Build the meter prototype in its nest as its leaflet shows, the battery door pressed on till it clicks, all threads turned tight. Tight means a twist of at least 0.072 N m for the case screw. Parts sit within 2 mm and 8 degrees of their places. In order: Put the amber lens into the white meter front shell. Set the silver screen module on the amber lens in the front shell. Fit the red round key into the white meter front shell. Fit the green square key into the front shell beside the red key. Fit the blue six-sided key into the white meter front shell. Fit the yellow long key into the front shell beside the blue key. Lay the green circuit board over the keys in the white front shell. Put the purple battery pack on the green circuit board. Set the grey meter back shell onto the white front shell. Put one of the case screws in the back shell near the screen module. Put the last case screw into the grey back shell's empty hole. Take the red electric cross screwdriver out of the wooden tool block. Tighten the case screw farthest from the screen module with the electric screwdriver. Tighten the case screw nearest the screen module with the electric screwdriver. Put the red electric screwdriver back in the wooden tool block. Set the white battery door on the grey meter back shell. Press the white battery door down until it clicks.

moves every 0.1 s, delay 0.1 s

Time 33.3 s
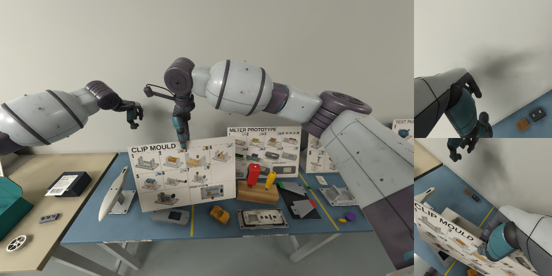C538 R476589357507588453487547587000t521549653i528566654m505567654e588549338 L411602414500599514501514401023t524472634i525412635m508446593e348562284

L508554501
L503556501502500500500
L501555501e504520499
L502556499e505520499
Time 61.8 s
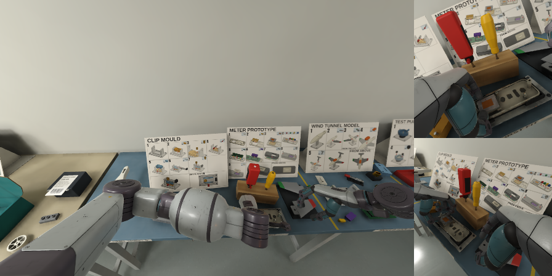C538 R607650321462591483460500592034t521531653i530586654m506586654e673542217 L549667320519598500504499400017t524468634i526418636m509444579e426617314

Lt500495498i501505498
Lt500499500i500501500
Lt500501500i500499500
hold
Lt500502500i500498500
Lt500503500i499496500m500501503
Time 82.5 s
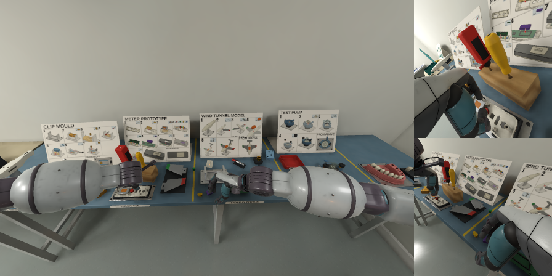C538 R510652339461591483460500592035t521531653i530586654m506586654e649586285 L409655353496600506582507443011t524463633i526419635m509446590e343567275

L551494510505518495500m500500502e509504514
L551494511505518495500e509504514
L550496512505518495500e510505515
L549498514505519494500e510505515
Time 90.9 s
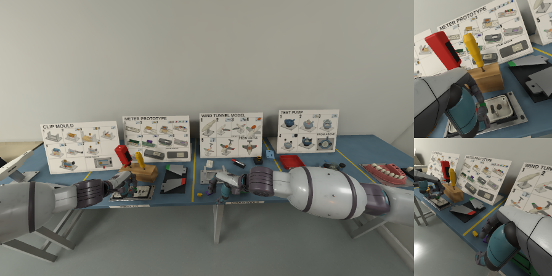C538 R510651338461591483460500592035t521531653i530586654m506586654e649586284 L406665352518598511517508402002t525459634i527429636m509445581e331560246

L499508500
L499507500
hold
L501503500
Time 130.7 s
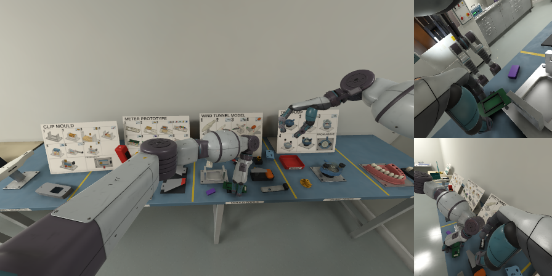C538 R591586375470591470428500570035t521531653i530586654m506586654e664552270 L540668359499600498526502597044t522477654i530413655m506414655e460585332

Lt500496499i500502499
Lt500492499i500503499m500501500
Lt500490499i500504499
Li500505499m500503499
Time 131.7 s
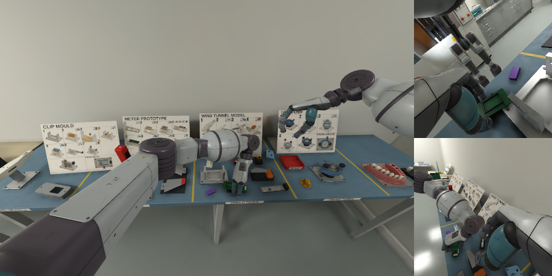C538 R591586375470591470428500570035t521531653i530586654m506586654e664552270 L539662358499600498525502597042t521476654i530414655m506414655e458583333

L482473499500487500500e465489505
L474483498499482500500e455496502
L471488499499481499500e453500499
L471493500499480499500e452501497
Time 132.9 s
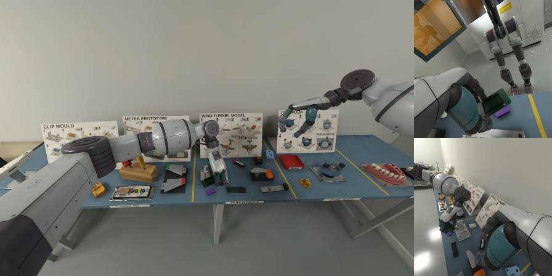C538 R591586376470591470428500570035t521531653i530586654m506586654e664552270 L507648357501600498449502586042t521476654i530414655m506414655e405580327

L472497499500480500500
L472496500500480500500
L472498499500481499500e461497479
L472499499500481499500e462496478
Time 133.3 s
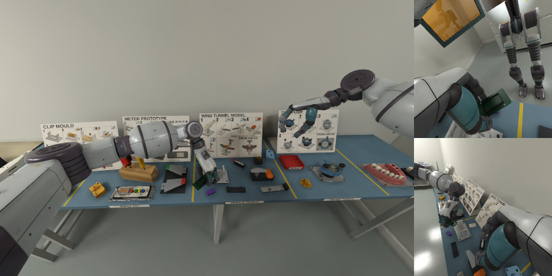C538 R591586375470591470428500570035t521531653i530586654m506586654e664552270 L496647357501600499427502568042t521476654i530414655m506414655e388580318

L471499499500480500500e463496477
L471500499500480500500e464497475
L472501499500480500500e465497474
L472500499500481499500e467496473
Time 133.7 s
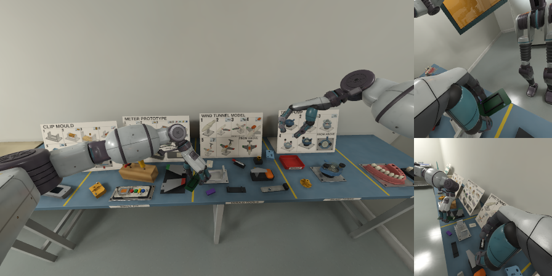C538 R591586375470591470428500570035t521531653i530586654m506586654e664552270 L486647356501600499413501548042t521476654i530414655m506414655e377578311

L472500498500481499500e468495473
L471500499500481500500
L472500498500480500500
L472500499500480500500t501491499i500505499
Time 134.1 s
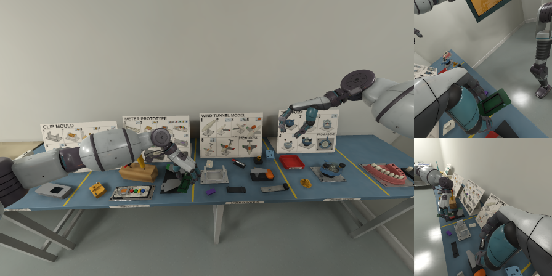C538 R591586375470591470428500570035t521531653i530586654m506586654e664552270 L474647356501600499403501522042t521476654i530414655m506414655e364576300

L472499499500480500500
L472500499500481500500
L472500498500481499500e477490471
L471501498500480499500
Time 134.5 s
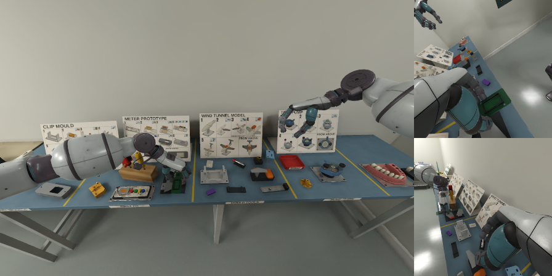C538 R591586375470591470428500570035t521531653i530586654m506586654e664552270 L462647355502600499400502491042t522476654i530414655m506414655e351573285

L471500499500480500500
L472501498500481500500
L472500499501481500500
L472500499500480500500
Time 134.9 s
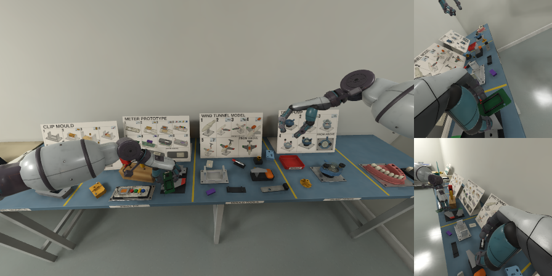C538 R591586375470591470428500570035t521531653i530586654m506586654e664552270 L450647355502600500407502463042t522476654i530414655m506414655e343569273

L472500498500480501500
L472500498500480501500
L472500498501481500500
L472500499501481500500
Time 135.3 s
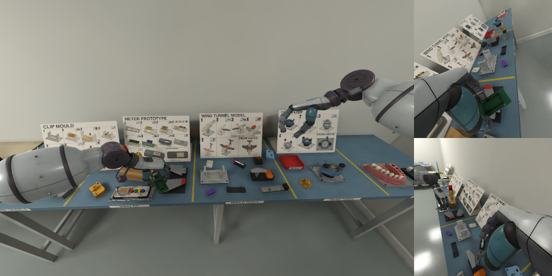C538 R591586375470591470428499570035t521531653i530586654m506586654e664552270 L438647354502600500421502439042t522476654i530414655m506414655e337566262

L472500499500481500500e490491478
L472499499500480500500
L472500499500480500500
L472499498500480500500
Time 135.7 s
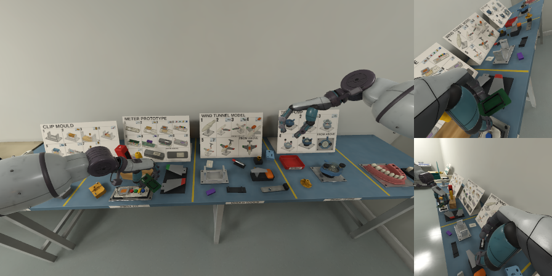C538 R591586375470591470428500570035t521531653i530586654m506586654e664552270 L427646353502600501441502419042t522476654i530414655m506414655e334563253

L472500498500480500500
L472500498500480500500
L473500499500481501500
L472500499500481501500
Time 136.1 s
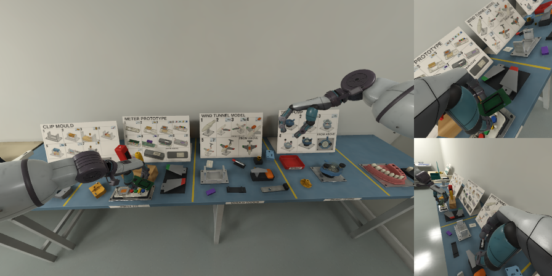C538 R591586375470591470428500570035t521531653i530586654m506586654e664552270 L416646353502600501466501406042t522476654i530414655m506414655e332562245

L473500499500480500500
L472500499500480500500
L474503498500481501500
L480512499500486501500
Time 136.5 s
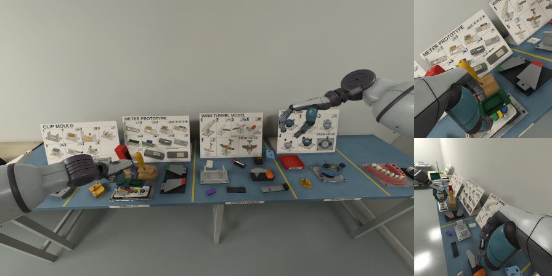C538 R591586375470591470428500570035t521531653i530586654m506586654e664552270 L404647352502600501493501400042t522476654i530414655m506414655e330560240

L488520499500492501500
L495517500
hold
hold
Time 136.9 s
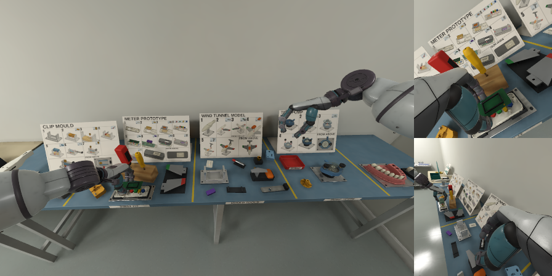C538 R591586375470591470428500570035t521531653i530586654m506586654e664552270 L401652352501600501501501400042t522476654i530414655m506414655e331562240

hold
hold
hold
L500507500
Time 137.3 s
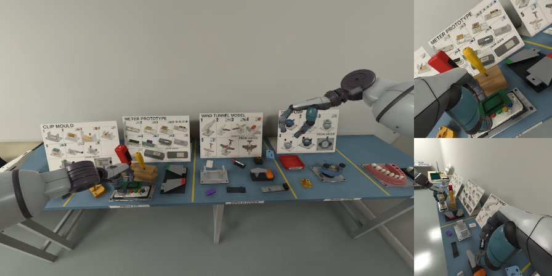C538 R591586375470591470428500570035t521531653i530586654m506586654e664552270 L401652352501600501500501400042t522476654i530414655m506414655e331562241

L500514500
L500518500
L500517500e502504505
L501515500e501501505
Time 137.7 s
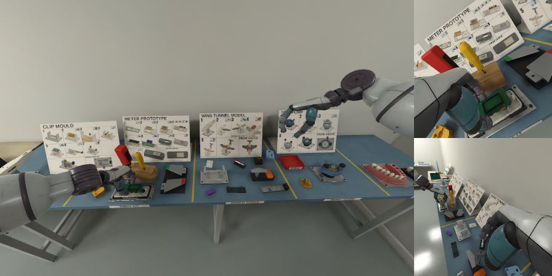C538 R591586375470591470428500570035t521531653i530586654m506586654e664552270 L401659352501600501500501400042t522476654i530414655m506414655e331564242

L500512501e501503503
L500511500e501504502
L500508500
L501504500
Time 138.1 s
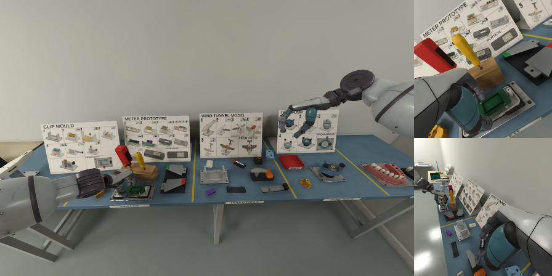C538 R591586376470591470428500570035t521531653i530586654m506586654e664552270 L401663353501600501500501400042t522476654i530414655m506414655e332565244

hold
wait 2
Lt501495499i500502499m500502499
Lt500499500i500500501m500501500
Lt500501500i500499500m500499500
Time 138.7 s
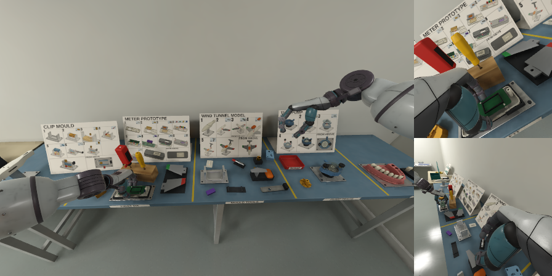C538 R591587376470591470428500570035t521531653i530586654m506586654e664552270 L401664353501600501501501400042t522476654i530414654m506414654e332566244

Lt500501500
Lt500501500i500499499m500498500
Lt500501500i500499500
Lt500505500i500495500m500493501
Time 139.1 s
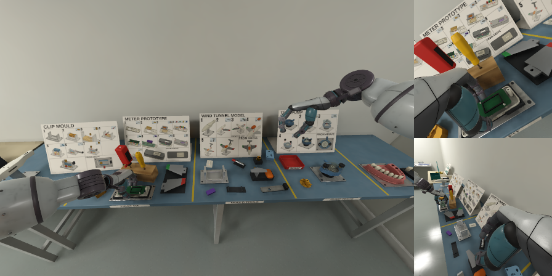C538 R591586376470591470428500570035t521531653i530586654m506586654e664552270 L401664353501600501501501400045t521478654i530412654m506413654e332566244

Lt500504500i500493500m500489501
Lt500502500m500489501
Lt500498500m500497500
hold
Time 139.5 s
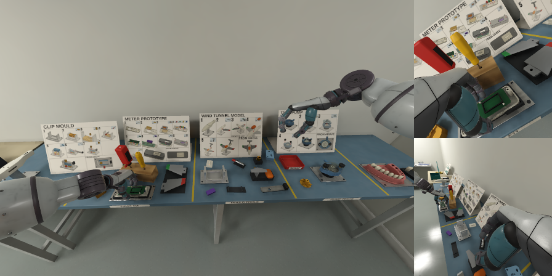C538 R591586376470591470428500570035t521531653i530586654m506586654e664552270 L401664353501600501500501400057t521481654i530405655m506402655e332566244

Lm500502500
L500495500
L500485500
L499476500
L499470500
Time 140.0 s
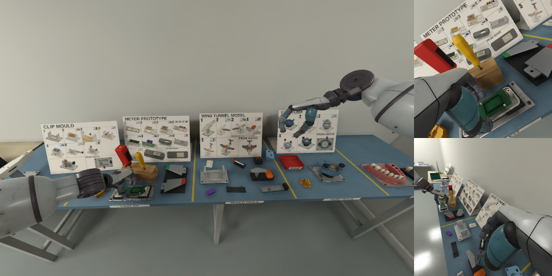C538 R591586376470591470428500570035t521531653i530586654m506586654e664552270 L402660353501600501500501400055t521479654i530405655m506404655e331564243

L500471500
L501476500
L500485500
hold
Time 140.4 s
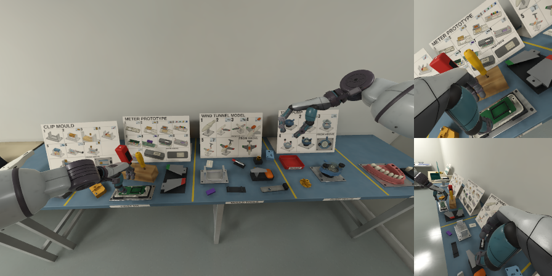C538 R591586376470591470428500570035t521531653i530586654m506586654e664552270 L401650353501600501500501400054t521479654i530405655m506404655e330561241

hold
L500500500
hold
hold
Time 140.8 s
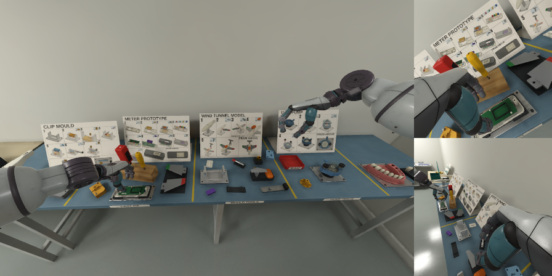C538 R591586376470591470428500570035t521531653i530586654m506586654e664552270 L401648353501600501500501400054t521479654i530405655m506404655e330561240

L500500492
L500500484
L500500480
L501500483
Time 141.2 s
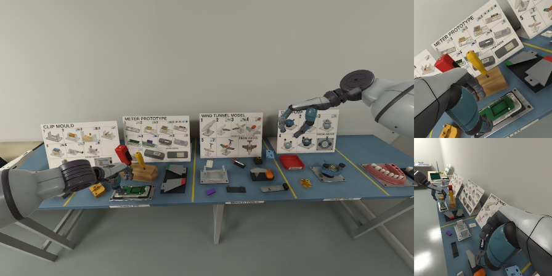C538 R591586376470591470428500570035t521531653i530586654m506586654e664552270 L401648348501600501500501400054t521479654i530405655m506404655e330559237

L500501490
hold
hold
hold
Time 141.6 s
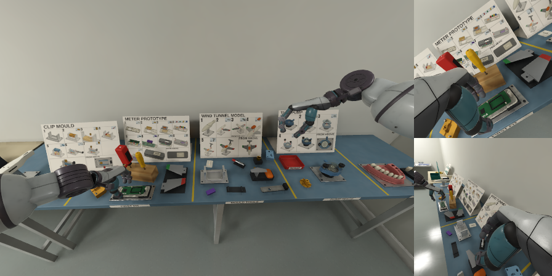C538 R591586376470591470428500570035t521531653i530586654m506586654e664552270 L401649345501600501500501400054t521479654i530405655m506404655e329558235

hold
Lt500504500i499495501m500506497
Lt500514501i497484502m501525484
Lt500525501i494477501m502534465
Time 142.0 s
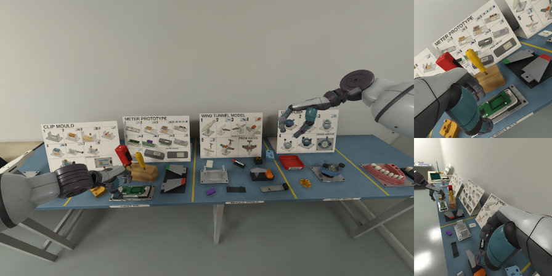C538 R591586376470591470428500570035t521531653i530586654m506586654e664552270 L401649345501600501500501400058t521484654i529398656m506414650e329558235

Lt501525499i493473497m502532450
Lt500521497i495482496m503516458
Lt500511497m501506479
Li499497499m500502492
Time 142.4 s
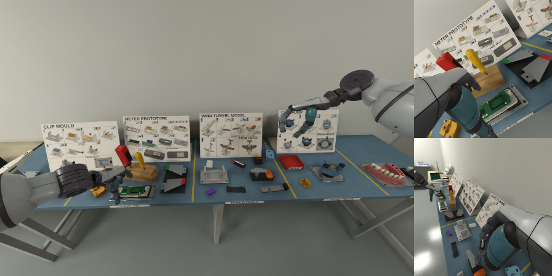C538 R591586376470591470428500570035t521531653i530586654m506586654e664552270 L401649345501600501500501400082t522511653i522372653m509445599e329558235

Lm500500496
hold
hold
L516500500501498498500t500493502i500502501m500500499
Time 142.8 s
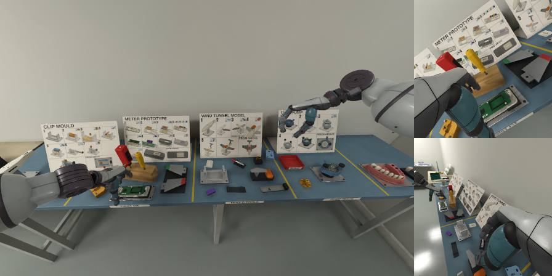C538 R591586376470591470428500570035t521531653i530586654m506586654e664552270 L401649345501600501500501400085t521514652i522370653m509445594e329558235

L532500501502496496500t500489502i500505502
L547500501503494495500t500487501i500509502
L551500502503493495500t500489500i500510501e508519531
L555500502503493495500t500491499i500510500e511522537
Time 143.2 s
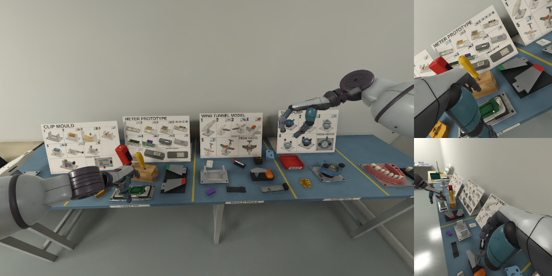C538 R591586376470591470428500570035t521531653i530586654m506586654e664552270 L418649346507600505508504400067t522500654i522380655m509446593e331564244

L555500502503493495500t500491500i500510500e514525538
L555500502503493495500t500491499i500510500e517529538
L554500502504494495500t500490495i499510498e520530538
L555502500504494495500t501489487i500510492e523533539
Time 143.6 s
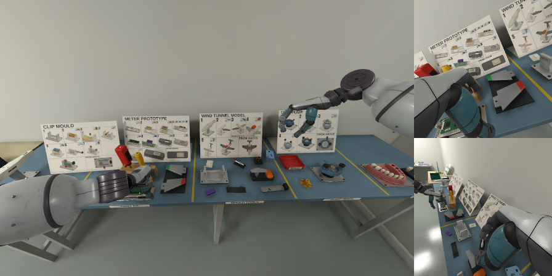C538 R591586376470591470428500570035t521531653i530586654m506586654e664552270 L440648347513599510518507402048t522488652i522394654m509446593e338575259

L555501501504493495500t502489483i501510487e527535540
L555499502504493495500t502493486i503509484e532535540
L555501501503493495500t501494492i503509488e535536539
L555504500503494495500t500493497i502509494e539538537
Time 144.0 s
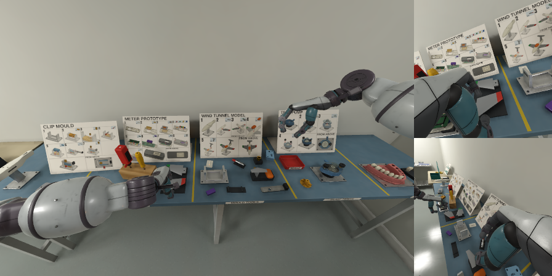C538 R591586376470591470428500570035t521531653i530586654m506586654e664552270 L463648347519597517529511405029t524476635i524408637m509446593e351590276

L554509500504494496500t500496498i501504498e543539535
L553513501504494496500i500503500e546540531
L552516501505493496500t500496500i500504500e548539526
L551521500504494496500t500499500e549540521
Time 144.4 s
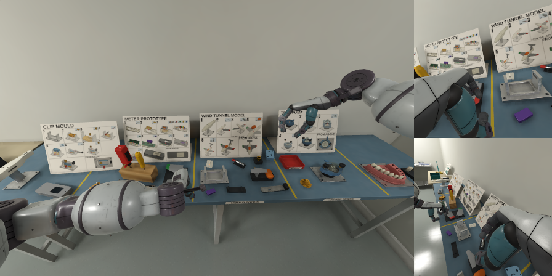C538 R591586375470591470428500570035t521531653i530586654m506586654e664552270 L485653348524594524538513408021t524471633i525413635m509446593e369606288

R500500500 L547522500504494496500t500498500i500500499e547536516
L535525500503496497500i500502499m500500499
L522522501503497499500t501500500i500501500m499500500
L509515500t500501500i500500501m500500501
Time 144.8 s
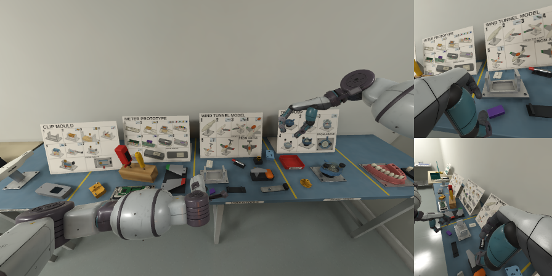C538 R591586375470591470428500570035t521531653i530586654m506586654e664552270 L499661348526592529544516412018t524469633i525416635m509445592e382616292

Lt500498500i500502500m500500499
Lt500499500i500499500m501500500
Li500501500
L501502501t500499500i500499500m500500501
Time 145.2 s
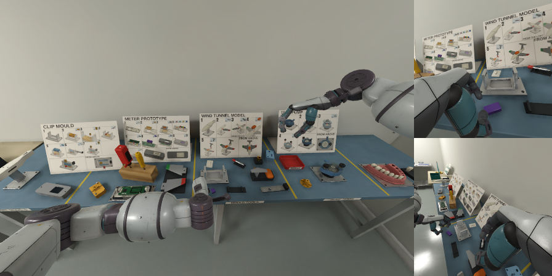C538 R591586375470591470428500570035t521531653i530586654m506586654e664552270 L501663349525592530545516412017t524468633i525416635m509446593e385619292

L505506506500501499500
L509511512500502499500
L509515513499502500500e507500505
L507516511e506500504
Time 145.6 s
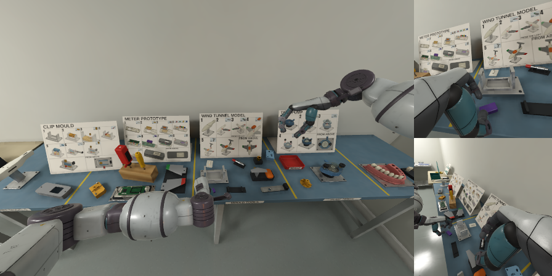C538 R591586375470591470428500570035t521531653i530586654m506586654e664552270 L503667352526592529543516411017t524468633i526416635m509446593e387620293

L504514506500501500500e503502501
L502513501e501504498
L500508500
hold
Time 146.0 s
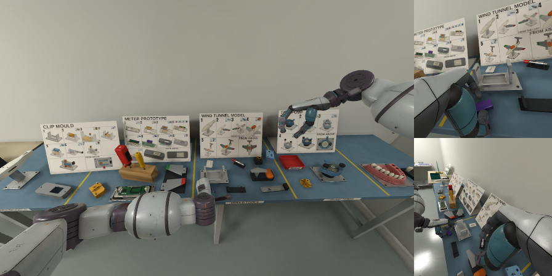C538 R591586375470591470428500570035t521531653i530586654m506586654e664552270 L505672354527592529542516411016t524467633i526416635m509446593e388620293

hold
Lt500499500i500502500
Lt500496500i501505500
hold
